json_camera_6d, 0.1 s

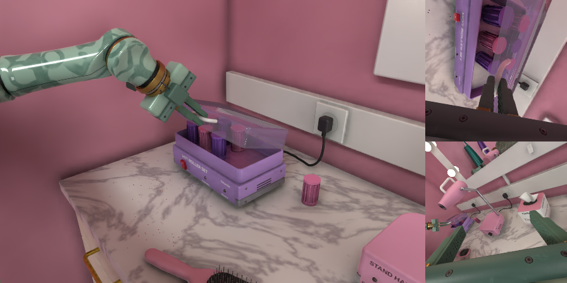R 403 138 -23, 22 -24 95, 89 45 -10, 110. L -29 -53 714, 62 48 62, 55 -83 9, 8. Camera 446, -2 -90 -44
{"right": {"position": [0.403, 0.138, -0.023], "rotation": [0.406, -0.860, -0.310, 0.886, 0.453, -0.096], "gripper": 0.110}, "left": {"position": [-0.029, -0.053, 0.714], "rotation": [-0.561, -0.285, 0.777, 0.548, -0.831, 0.091], "gripper": 0.008}}

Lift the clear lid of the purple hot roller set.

{"right": {"position": [0.403, 0.138, -0.023], "rotation": [0.406, -0.860, -0.311, 0.887, 0.453, -0.096], "gripper": 0.110}, "left": {"position": [-0.023, -0.066, 0.713], "rotation": [-0.560, -0.287, 0.777, 0.549, -0.831, 0.088], "gripper": 0.008}}
